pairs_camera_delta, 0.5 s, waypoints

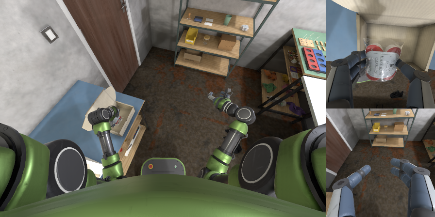R 331 -89 744, 11 -52 85, 99 11 -6, 45, tips 0 -31 145, 12 30 146, -12 30 146. L -331 78 823, -18 42 89, 34 -82 46, 51, tips 0 35 145, 12 -32 146, -12 -33 146. Base. Head 0 62. Camera 1696, 0 -47 -88

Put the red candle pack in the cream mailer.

R: position x=+0 y=+0 z=+0 grip=+1 thumb thumb_x=+0 thumb_y=+0 thumb_z=+0 index index_x=+0 index_y=+0 index_z=+0 middle middle_x=+0 middle_y=+0 middle_z=+0 | L: position x=+2 y=-3 z=+9 rotation rx=+1.1 ry=+0.8 rz=-0.6 grip=-13 thumb thumb_x=+0 thumb_y=-3 thumb_z=-1 index index_x=+0 index_y=+2 index_z=+0 middle middle_x=+0 middle_y=+2 middle_z=+0 | base forward=+0 left=+0 turn_left=+0.0
